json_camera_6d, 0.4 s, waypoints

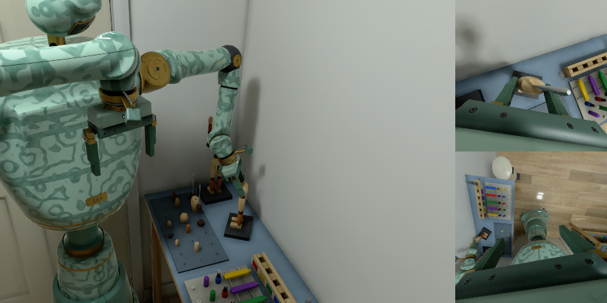R -208 15 792, -7 85 52, -74 30 -60, 110. L 57 135 1488, 42 82 39, -17 49 -86, 54. Base. Camera 1080, 7 -85 -51
{"right": {"position": [-0.208, 0.015, 0.792], "rotation": [0.667, 0.426, -0.611, -0.741, 0.302, -0.599], "gripper": 0.110}, "left": {"position": [0.057, 0.135, 1.488], "rotation": [0.893, -0.295, -0.339, -0.165, 0.485, -0.859], "gripper": 0.054}, "base": [0.000, 0.000, 0.000]}

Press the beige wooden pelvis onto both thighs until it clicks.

{"right": {"position": [-0.208, 0.015, 0.792], "rotation": [0.667, 0.426, -0.611, -0.741, 0.302, -0.599], "gripper": 0.110}, "left": {"position": [0.057, 0.141, 1.490], "rotation": [0.894, -0.295, -0.338, -0.165, 0.486, -0.858], "gripper": 0.044}, "base": [0.000, 0.000, 0.000]}
